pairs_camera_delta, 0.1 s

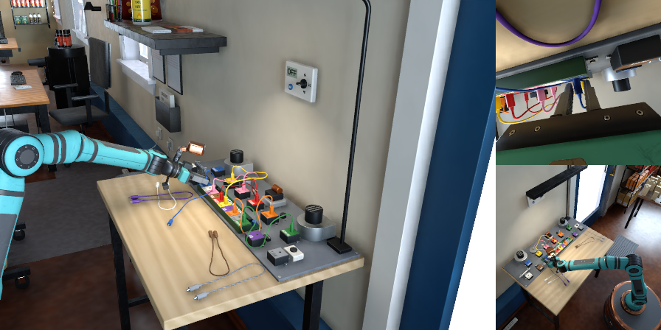R -177 61 1805, 81 32 50, -38 -36 85, 21. Camera 802, 2 -93 -38

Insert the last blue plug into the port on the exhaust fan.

position x=-14 y=-14 z=-19 rotation rx=-0.7 ry=-0.8 rz=+0.7
